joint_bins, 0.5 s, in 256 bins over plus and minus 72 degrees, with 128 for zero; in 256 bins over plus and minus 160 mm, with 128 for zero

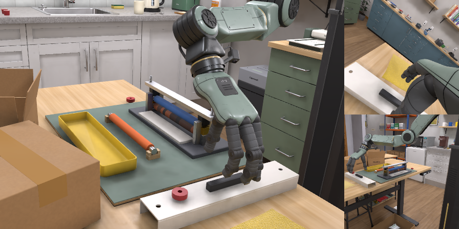R joints -39 31 59 36 -79 -75, 474 482 94, 1 1 -100, -35 94 1, 109, tips 20 -9 149, 28 121 150, 6 119 151, -16 93 146. Torso joints 769. Base. Camera 714 1079 421, -19 -91 -36, -98 18 5

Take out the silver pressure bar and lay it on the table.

129 126 135 128 124 131 245 128 132 129 128 124 129 128 124 128 128 128 127 128 128 128 128
